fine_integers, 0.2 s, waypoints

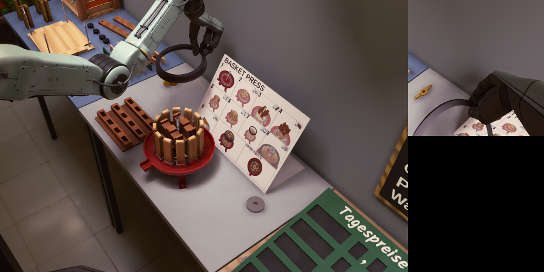R 648 446 257, -20 -8 -98, 91 36 -22, 8, tips 20 42 149, 31 69 150, 8 70 150, -13 51 68. Base. Camera 371 -739 1103, 17 68 -72, 97 -23 0
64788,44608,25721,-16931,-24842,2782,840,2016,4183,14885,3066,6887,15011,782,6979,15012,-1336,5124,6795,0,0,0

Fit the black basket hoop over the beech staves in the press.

61099,34130,25590,-15015,-25856,3620,0,2107,5722,14449,3030,6294,14818,741,6190,14640,-1339,5121,6806,10,-1,0
